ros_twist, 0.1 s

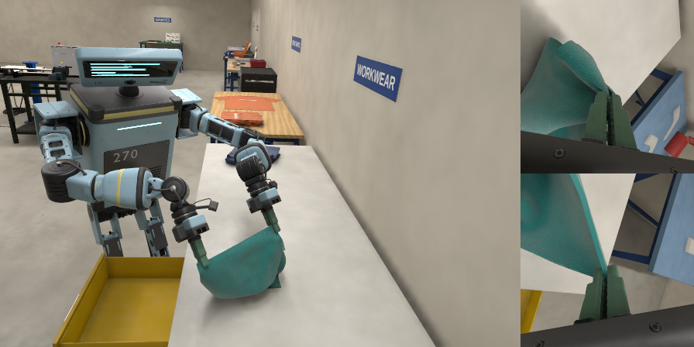R 707 -113 1010, 62 0 -78, 78 0 62, 3. L 700 162 1006, 61 2 -79, 79 1 61, 4. Base. Camera 1375 -561 1614, -67 64 -39, 67 74 5

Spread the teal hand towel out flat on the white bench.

right_twist: {linear: {x: -0.066, y: 0.000, z: -0.130}, angular: {x: 0.01, y: -0.12, z: -0.08}}
right_gripper: {position: 0.004}
left_twist: {linear: {x: -0.069, y: 0.004, z: -0.130}, angular: {x: 0.01, y: -0.10, z: 0.00}}
left_gripper: {position: 0.002}
cmd_vel: {linear: {x: 0.000, y: 0.000}, angular: {z: 0.00}}
